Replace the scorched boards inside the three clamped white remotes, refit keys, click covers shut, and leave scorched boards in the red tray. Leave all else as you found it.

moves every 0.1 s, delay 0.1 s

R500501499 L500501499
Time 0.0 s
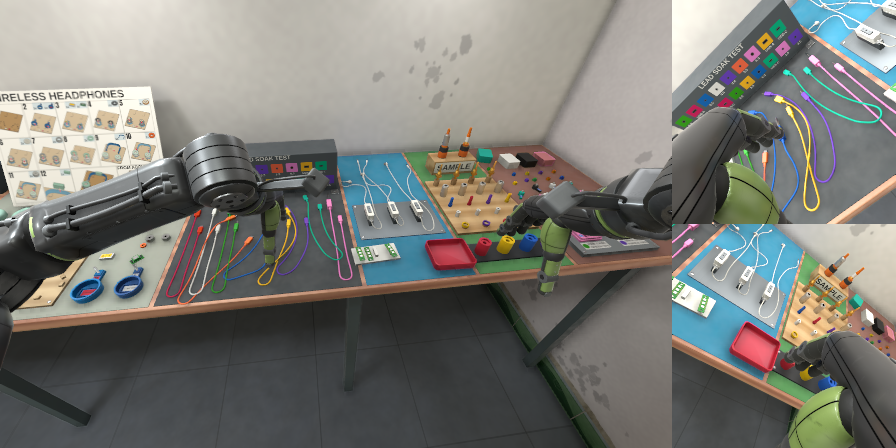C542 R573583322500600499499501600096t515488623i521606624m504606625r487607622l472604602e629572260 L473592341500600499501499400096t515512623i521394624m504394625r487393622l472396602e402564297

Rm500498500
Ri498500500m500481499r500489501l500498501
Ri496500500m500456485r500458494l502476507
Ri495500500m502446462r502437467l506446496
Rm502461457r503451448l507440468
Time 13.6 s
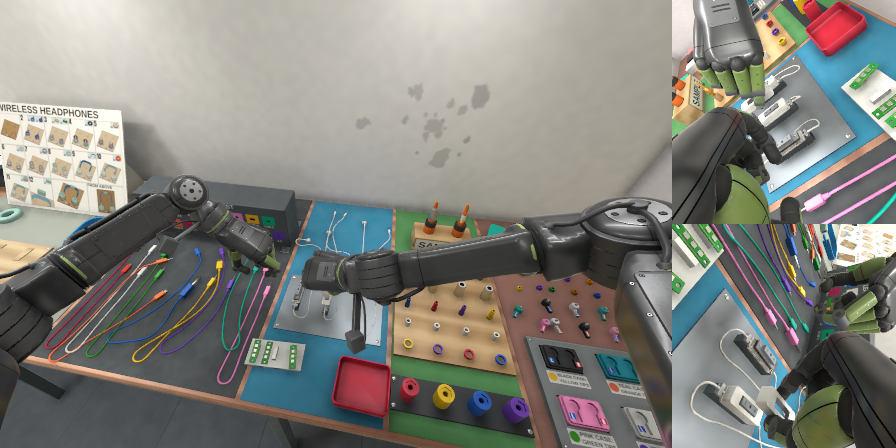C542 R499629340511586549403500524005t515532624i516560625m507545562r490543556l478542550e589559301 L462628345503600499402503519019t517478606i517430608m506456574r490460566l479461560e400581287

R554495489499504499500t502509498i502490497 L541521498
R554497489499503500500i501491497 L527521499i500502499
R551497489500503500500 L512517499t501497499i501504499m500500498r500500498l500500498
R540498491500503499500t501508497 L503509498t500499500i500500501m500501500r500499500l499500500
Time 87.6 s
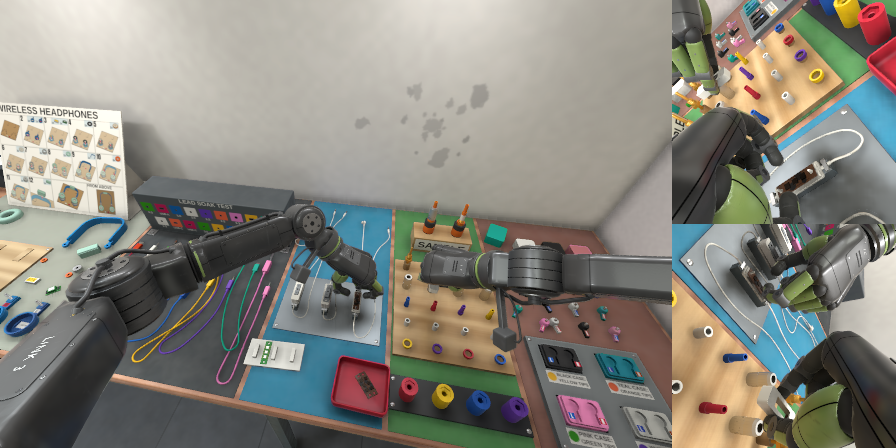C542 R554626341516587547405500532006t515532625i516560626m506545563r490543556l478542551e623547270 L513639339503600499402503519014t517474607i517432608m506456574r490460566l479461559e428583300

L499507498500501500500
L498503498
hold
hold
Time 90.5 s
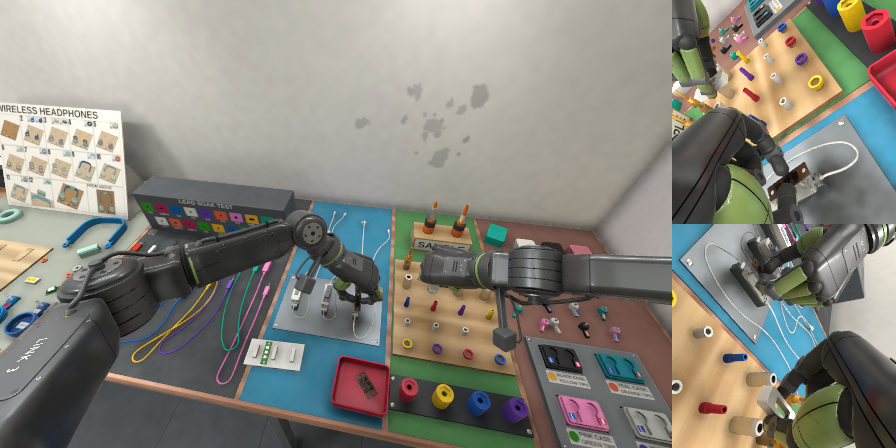C542 R554626341516587547405500532006t515532625i516560626m506545563r490543556l478542551e623547270 L513639334502600500401502511002t518467607i519444609m507456564r490458558l478458552e424583299

L499500443500483499500
L499501441499483500500
Rt502509498 L500503442499483500500
L500506447499483500500
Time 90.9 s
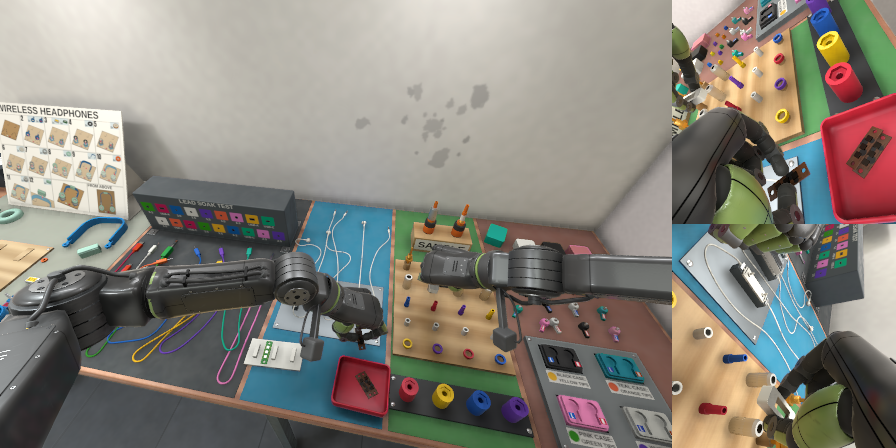C542 R554626341516587547405500532006t515532625i516560626m506545563r490543556l478542551e623547270 L513639312503600501401503486002t518467607i519444609m507456564r490458558l478458552e413584295

L499514465500484499500
L499520483500486499500e502522488
L500518494500492500500
L500510499
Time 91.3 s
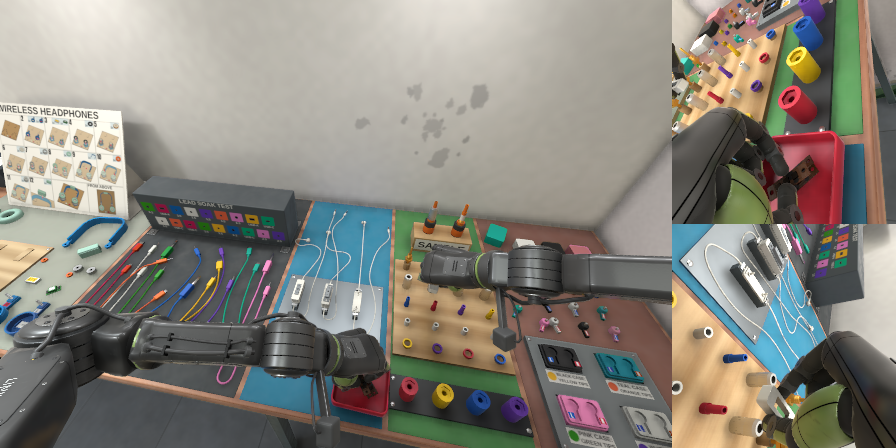C542 R554626341516587547405500532006t516532625i516560626m506545563r490543556l478542551e623546270 L513644297504600501407504463002t518467607i519444609m507456564r490458558l478458552e412595288

L500504499
hold
hold
L499500499500499500500
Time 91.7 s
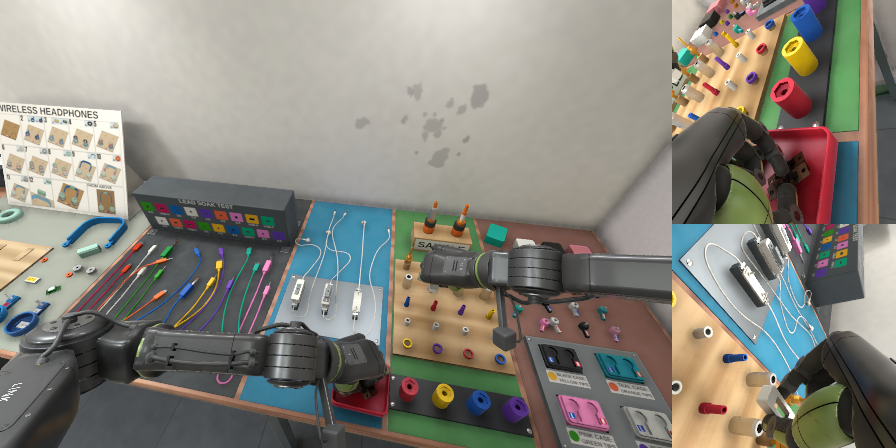C542 R554626341516587547405500532006t516532625i516560626m506545563r490543556l478542551e623546270 L513646296503600501408503461002t518467607i519444609m507456564r490458558l478458552e412597287

hold
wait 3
L500501499
hold
hold
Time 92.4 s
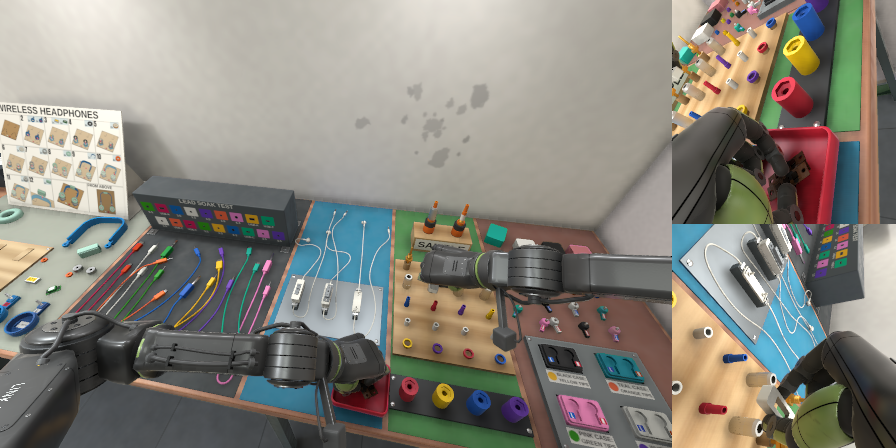C542 R554626341516587547405500532006t516532625i516560626m506545563r490543556l478542551e623546270 L513647297503600501408503461002t518467607i519444609m507456564r490458558l478458552e412597287

hold
L499501498t500498499i500502498
Lt501500500i500501500
Lt500502500i500498500
L500500499t500505500i500495500
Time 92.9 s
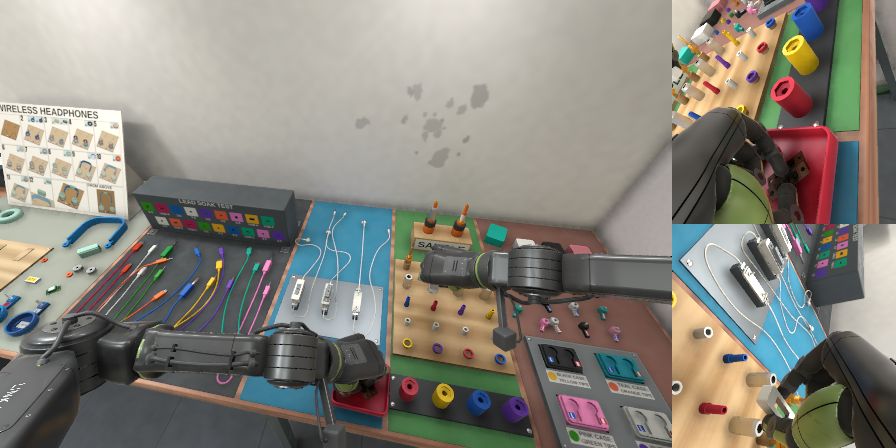C542 R554626341516587547405500532006t516532625i516560626m506545563r490543556l478542551e623546270 L513647296503600501408503461002t518467607i519444608m507456564r490458558l478458552e412597287

L500497499t499510500i499487500m500500503r500500502l500500501
L500493499t498517502i498480499m500500506r500502503l500502504
L499488498500495500500t497512500i498484499m500501507r500501506l500501503
L498485498500490500500t498506499i498491499m500500506l501502505
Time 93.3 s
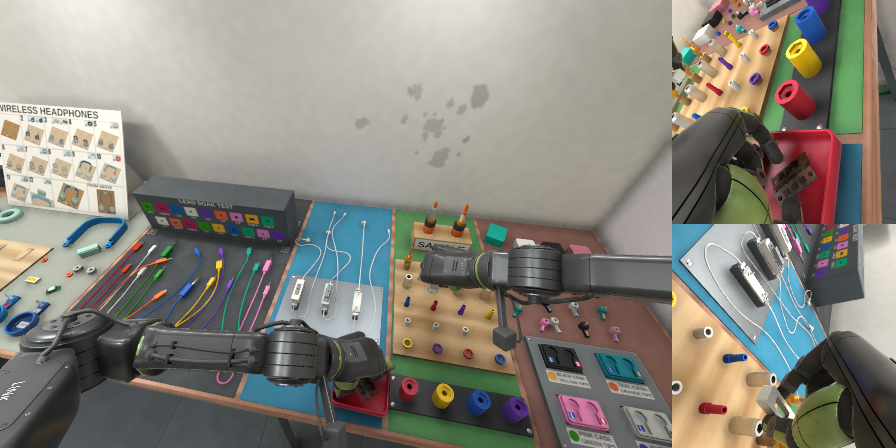C542 R554626341516587547405500532006t516532625i516560626m506545563r490543556l478542551e623546270 L513645297503600501409503460025t517481608i517427608m507456568r490460560l478460555e413597288

L493482500500487500500t500501499i499498500r500500504
L485481503500486500500m500500502
L474487506500485501500r500500502l500500502
L465495509499484501500m500500501
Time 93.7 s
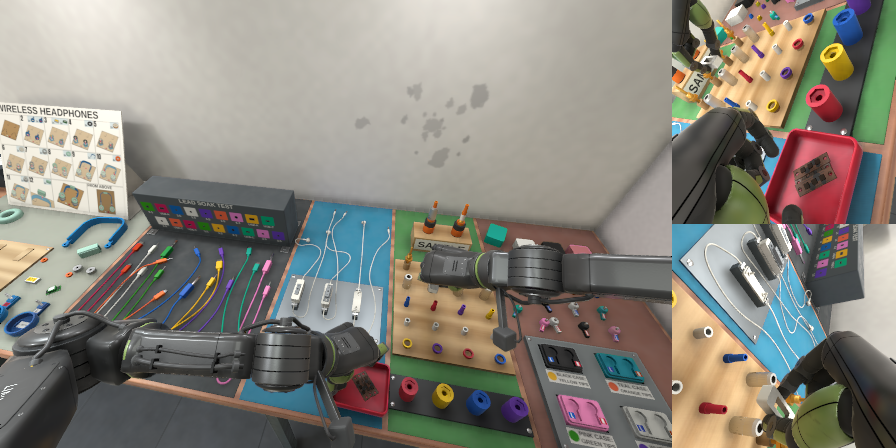C542 R554626341516587547405500532006t516532625i516560626m506545563r490543556l478542551e623546270 L508637298503600502418503443029t516484607i516422608m507456573r490460565l479461558e411597287

L461500511499483500500e470491485
Rt500509497 L461501511500483500500
R499500498 L461500511500483501500
L461500511499482501500
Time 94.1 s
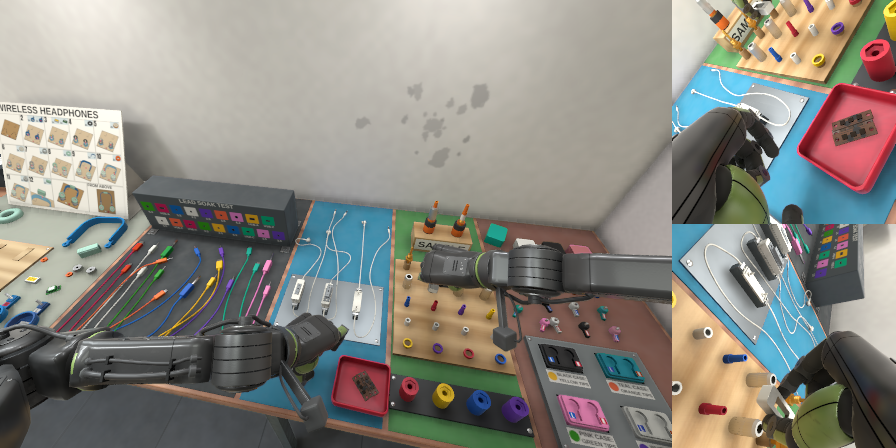C542 R554626341516587547405500532006t516532625i516560626m506545563r490543556l478542551e623546270 L492636303502600501435502424029t516484607i516422608m507456574r490460566l478461560e400594280

L461501511499482501500
L461501511500483501500
L462502511500484500500
L464505510500484500500
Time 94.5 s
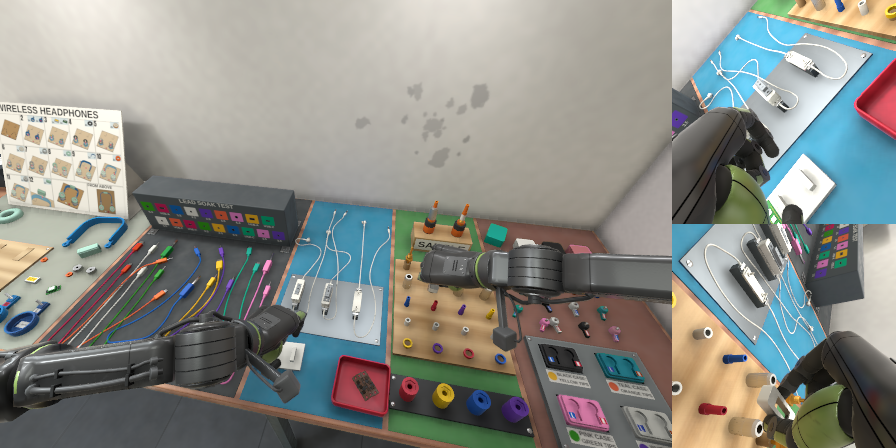C542 R554626341516587547405500532006t515532624i516560626m506545563r490543556l478542551e623546270 L475636308501600501457501410029t516484607i516422608m507456574r490460566l478461560e390591272

L474512507500484501500e493498491
L486519503500485501500
L495518501500486501500
L499513499500488500500
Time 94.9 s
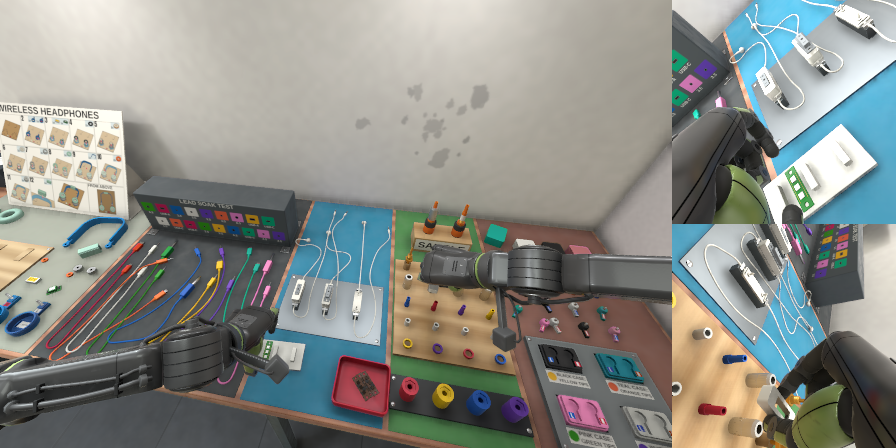C542 R554626341516587547405500532006t515532624i516560626m506545563r490543556l478542551e623547270 L466642311500600500479500402029t516484607i516422608m507456574r490460566l478461560e385590266

L500506499500493500500
hold
hold
L501500498500500500500
hold
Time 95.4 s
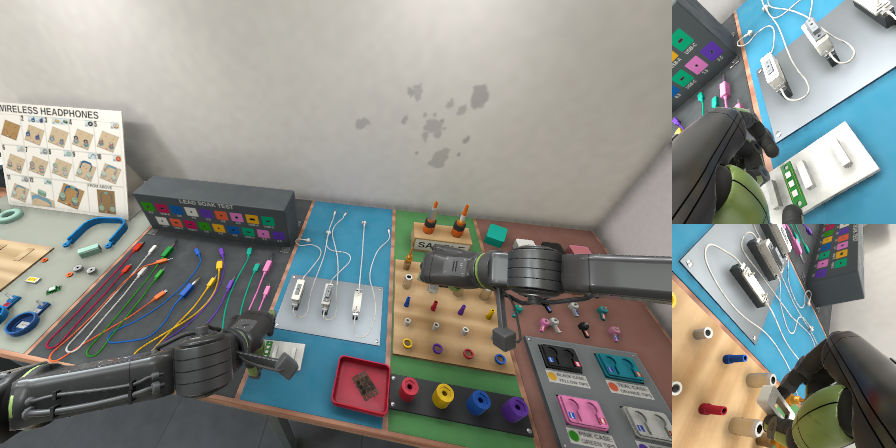C542 R554626341516587547405500532006t515532624i516560626m506545563r490543556l478542551e623547270 L466644311500600500488500401029t516484607i516422608m507456574r490460566l478461560e387594266

L500501498
L500506499
L499510498
L500509498
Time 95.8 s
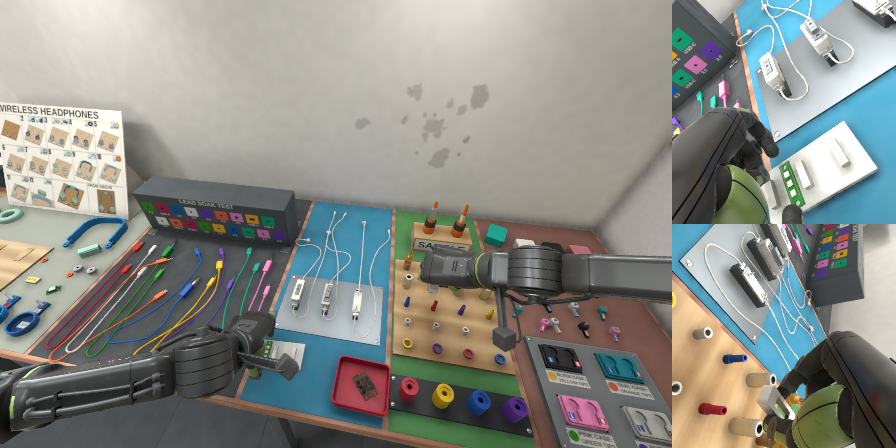C542 R554626341516587547405500532006t515532624i516560626m506545563r490543556l478542551e623547270 L466645311500600500488500401029t516484607i516422608m507456574r490460566l478461560e388594266

L500506499
L500503499
hold
hold
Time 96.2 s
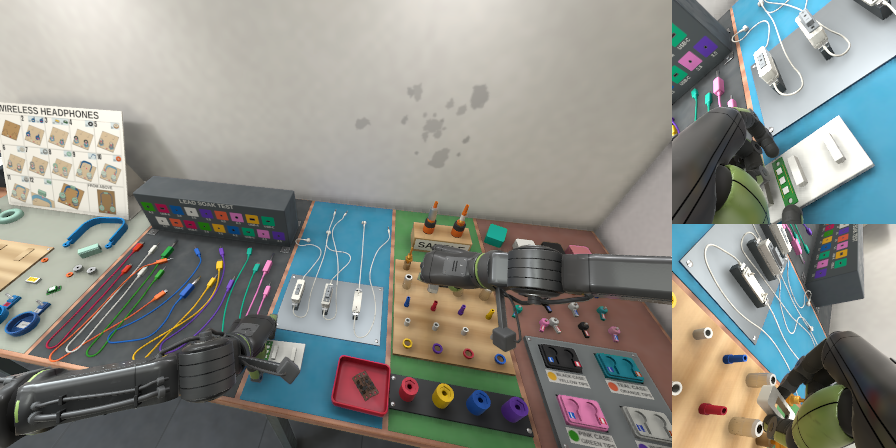C542 R554626341516587547405500532006t515532624i516560626m506545563r490543556l478542551e623547270 L466648311500600500488500401029t516484607i516422608m507456574r490460566l478461560e388595265

Lt500495499i500505500
hold
L500502499t501494500i501505500
L500502498t500501500i500501500
Lt500498499i500503499m500500499r500500499l501500499
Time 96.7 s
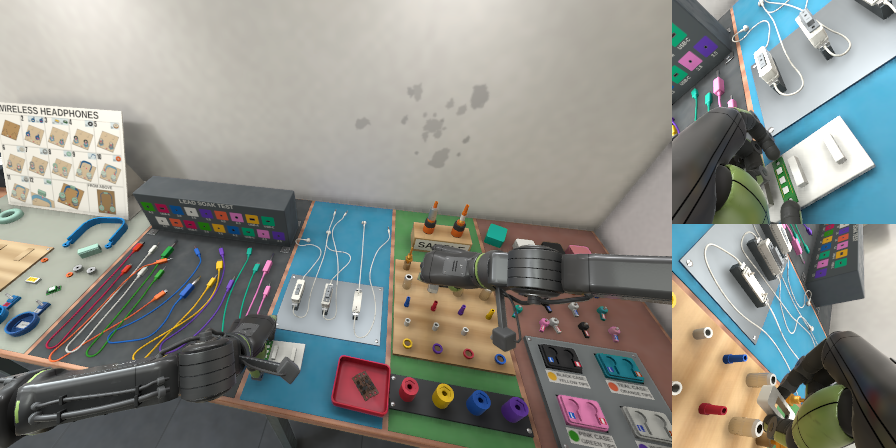C542 R554626341516587547405500532006t515532624i516560626m506545563r490543556l478542551e623547270 L466648311500600500488500401025t516481607i516425608m507456574r490460566l478461560e388595265

Lt500497499i500504499m500500497r500500497l501500497
hold
Lm500500497r500500497l501500497
Lm500500497r500500497
Lm500500497l500500498
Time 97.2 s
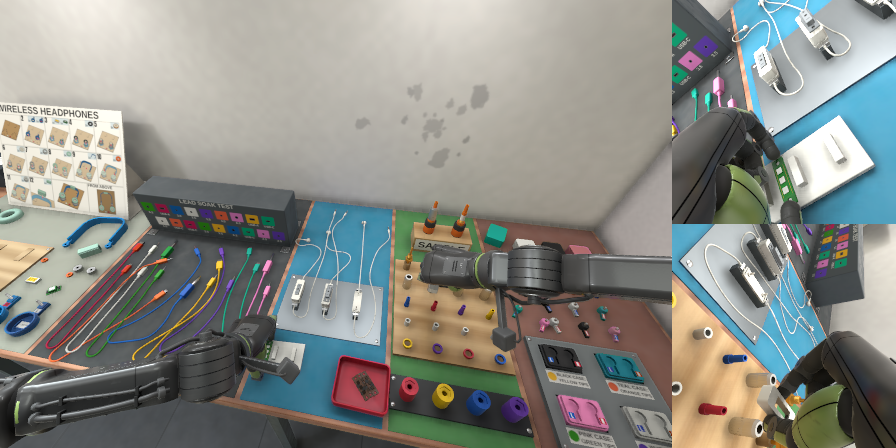C542 R554626341516587547405500532006t515532624i516560626m506545563r490543556l478542551e623547270 L466648311500600500488500401025t516481606i516425607m507456571r490460563l479461557e388595265

L500500498m500500497r500500497l500500498
L500498498
L500497498i501505499m500500497r500499498l500499498
L499497499
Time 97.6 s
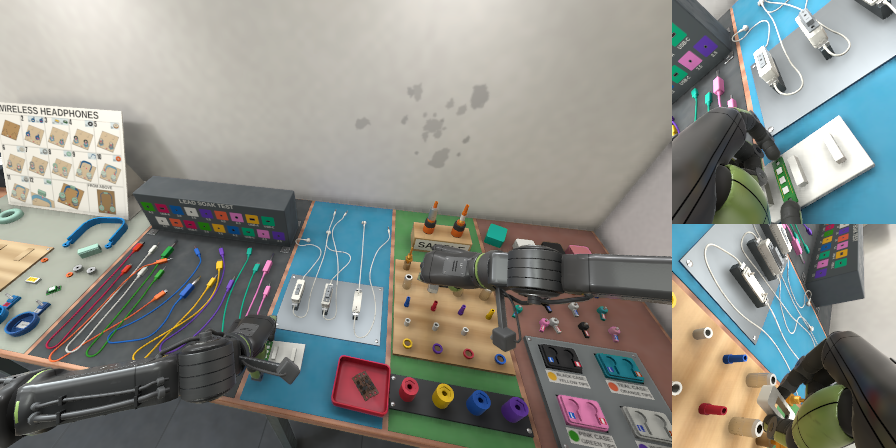C542 R554626341516587547405500532006t515532624i516560626m506545563r490543556l478542551e623547270 L466648311500600500488500401025t516481606i516425608m507456567r490460560l479461554e388595265

hold
L500500499m500499499r500499499l500499499
hold
hold
L500496498
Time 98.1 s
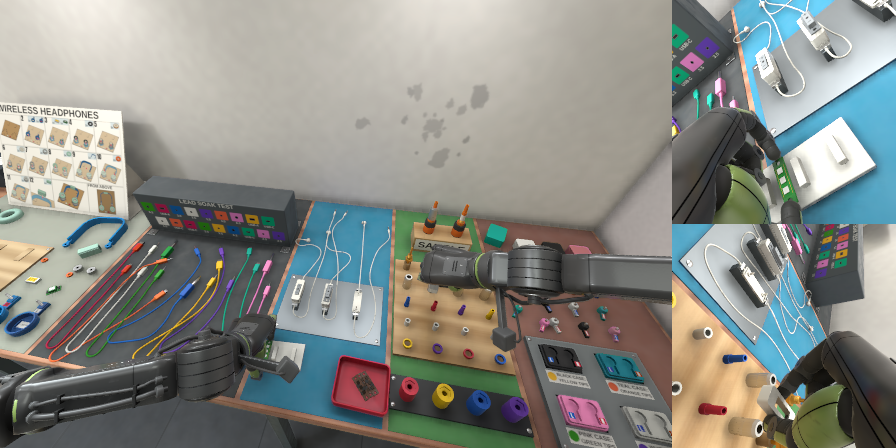C542 R554626341516587547405500532006t515532624i516560626m506545563r490543556l478542551e623547270 L466647311500600500488500401025t516481607i517426608m507455564r490459558l478459552e388595265

L501491499
L506483502
L514478506500501500500e511495521
L528484515500502500500
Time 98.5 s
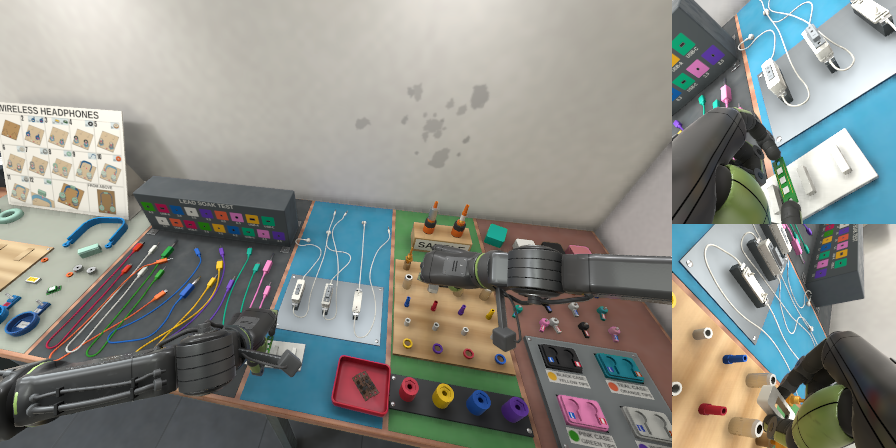C542 R554626341516587547405500532006t515532624i516560626m506545563r490543556l478542551e623547270 L468642312500600500488500401025t516481607i517426608m507455564r490458558l478459552e389594267

L541494523
L549499526500501499500
L549500527500502499500
L548500526e547503530
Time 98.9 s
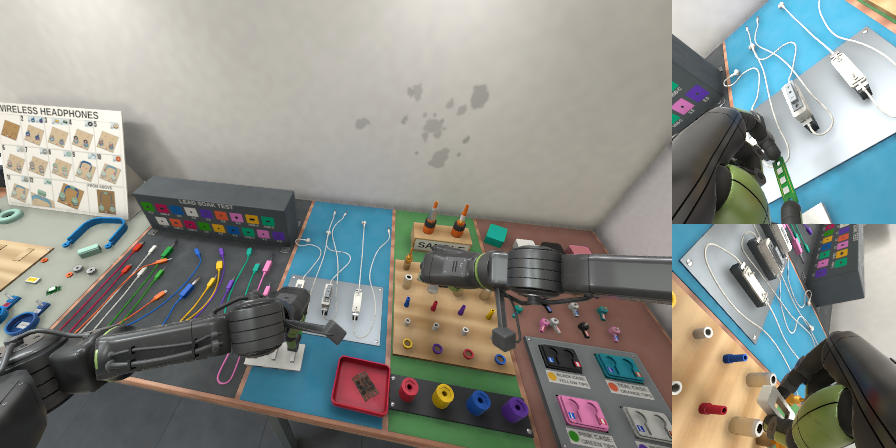C542 R554626341516587547405500533006t515532624i516560626m506545563r490543556l478542551e623547270 L485639322501600500486500401025t516481607i517426608m507455564r490458558l478459552e403598280

L548499526501501499500e547499527
L546499525501501499500
L541501522500502499500
L530503516
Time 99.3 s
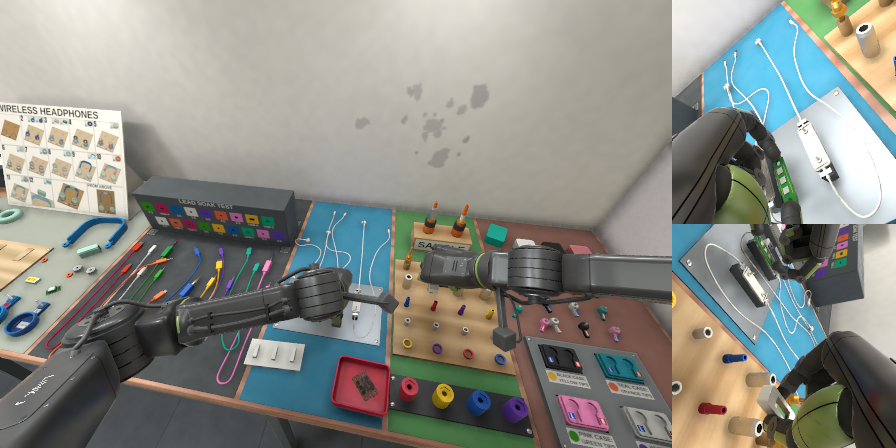C542 R554626341516587547405500532006t515532624i516560626m506545563r490543556l478542551e623546270 L505639334501600500484500401025t516481607i517426608m507455564r490458558l478459552e423598291

L518505510501501499500
L507504504
hold
hold
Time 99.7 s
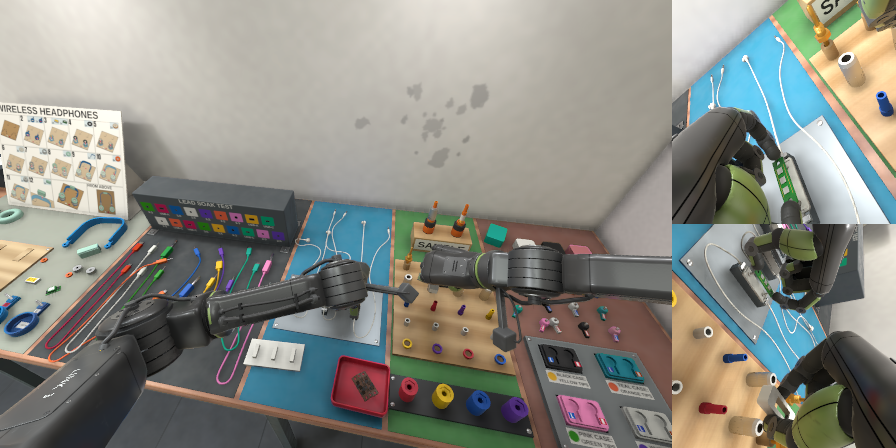C542 R554626341516587547405500532006t515532624i516560626m506545563r490543556l478542551e623546270 L513640338502600500482500402025t516481607i517426608m507455564r490458558l478459552e432598294

hold
L499501498502501500500
L499503499503502501500
L499503499
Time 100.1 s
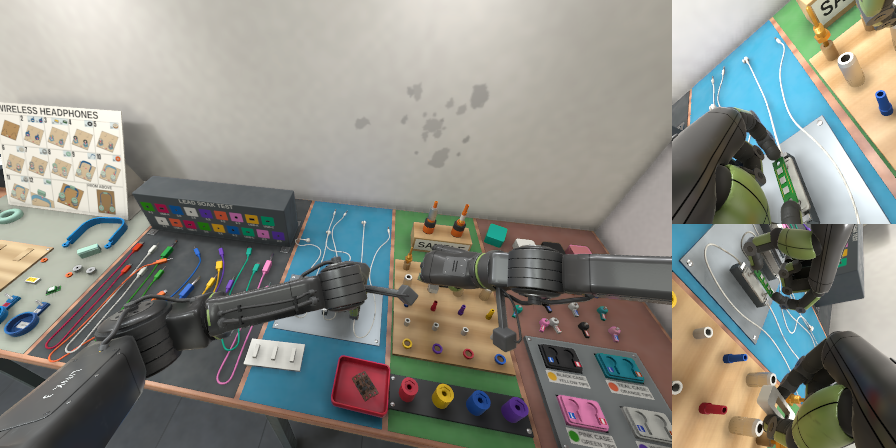C542 R554626341516587547405500532006t515532624i516560626m506545563r490543556l478542551e623546270 L513640338502600502481502402025t516481607i517426608m507455564r490458558l478459552e432599293

L499503499
L499503498
L499504498
L499504499
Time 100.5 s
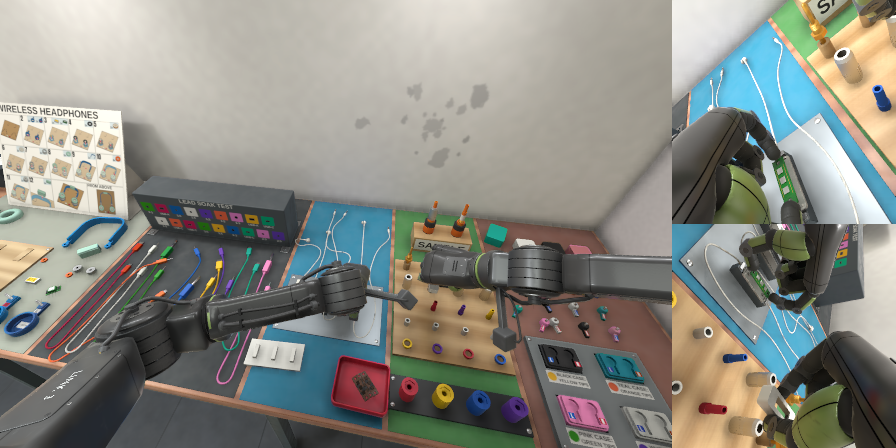C542 R554626341516587547405500532006t515532624i516560626m506545563r490543556l478542551e623547270 L513642338501600503480503402025t516481607i517426608m507455564r490458558l478459552e432599293

L499503499
L499501499
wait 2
L499501498t500498499i500502499
Lt499500500i500501500
Lt499502501i500498500
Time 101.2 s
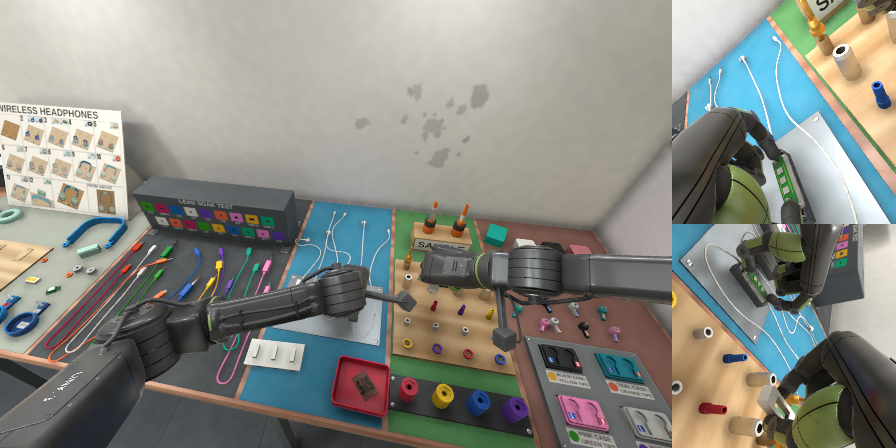C542 R554626341516587547405500532006t515532624i516560626m506545563r490543556l478542551e623546270 L512643338501600503481503402025t516481606i517425608m507455564r490458558l478459552e432600293

L499499499t499503501i500497500
L499496499t499503501
L499494499500501500500
L499493499501505500500t501501500m500501503r500500502l500500502
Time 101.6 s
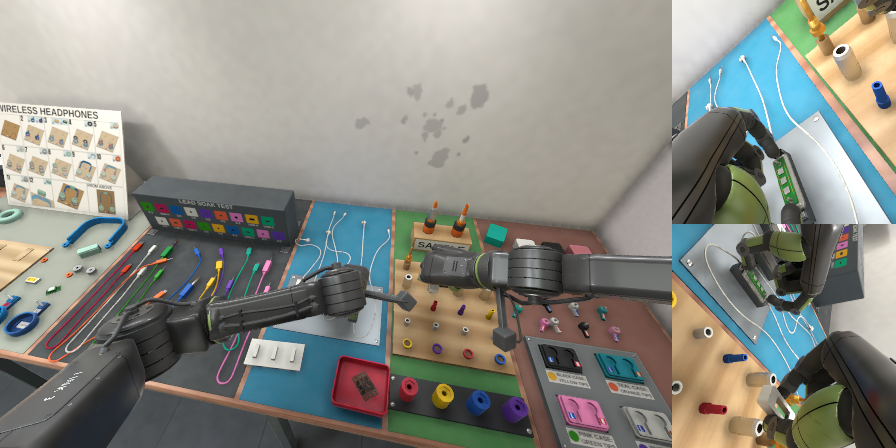C542 R554626341516587547405500532006t515532624i516560626m506545563r490543556l478542551e623546270 L512643338501600502480503402029t515483607i516423608m507455564r490458558l478459552e432600293

L499495499501510500500m500500506r500500504
L499496498500513500500m500501507l501502505e491490504
L499496498500514500500m500500506r500500504
L499494499500515500500r500500502l500500503
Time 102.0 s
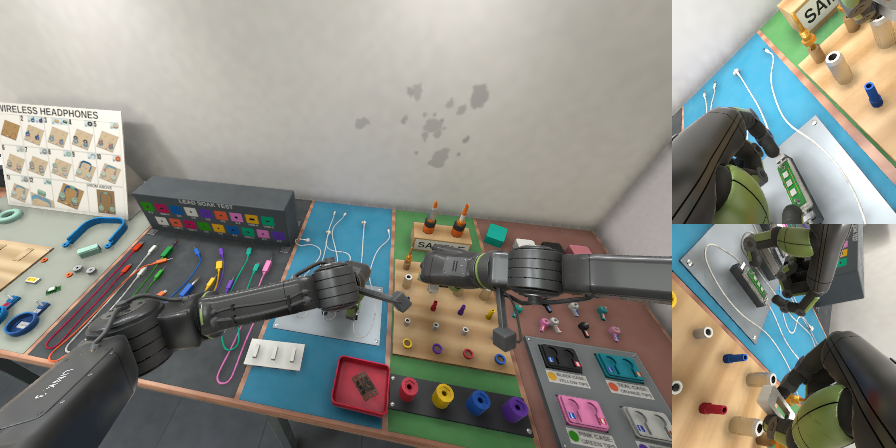C542 R554626341516587547405500532006t515532624i516560626m506545563r490543556l478542551e623546270 L513640338501600503468503405030t516484607i516422608m507456570r490459561l478460555e429597294

L499494499500515500500r500500502l500500502
L497493500500516500500m500500501r500500502l500500502
L494494500500517500500
L491496500500517500500r500501501
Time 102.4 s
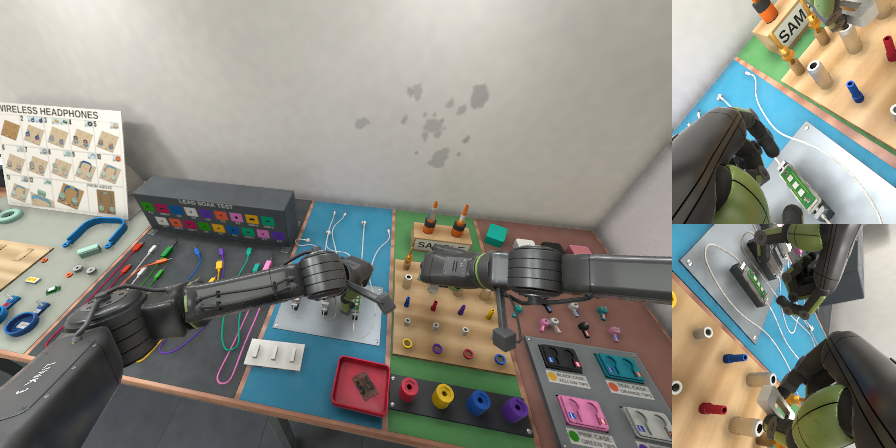C542 R554626341516587547405500532006t515532624i516560626m506545563r490543556l478542551e623547270 L512638338502600502447503415030t516484607i516422608m507456573r490459564l478461559e424593295

L489498500500517500500r500501501
L488500501500518500500
L487500501500518500500
L487500501500518500500
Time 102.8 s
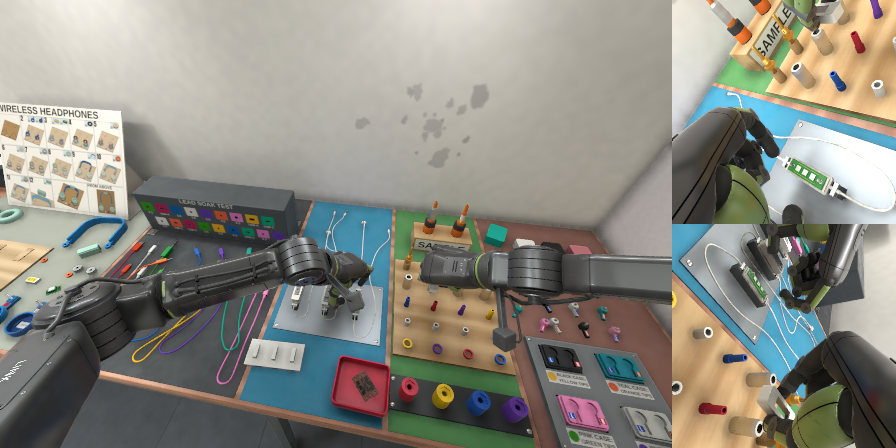C542 R554626341516587547405500532006t515532624i516560626m506545563r490543556l478542551e623547270 L508637339502600502427503432029t516484607i516422608m507456574r490460566l478461559e417589294

L487500501500518500500
L487500502501518500500
L489500501500519500500
L490500501500518500500e502493504
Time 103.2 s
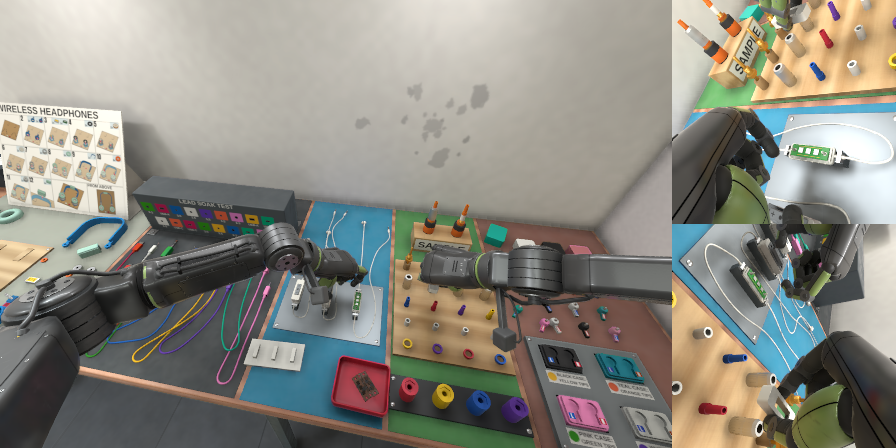C542 R554626341516587547405500532006t515532624i516560626m506545563r490543556l478542551e623547270 L503637340502600501411503454029t516484607i516422608m507456574r490460566l478461559e412585294

L490499501500518500500
L491500500500518501500
L493501499500517500500
L494501499501517500500
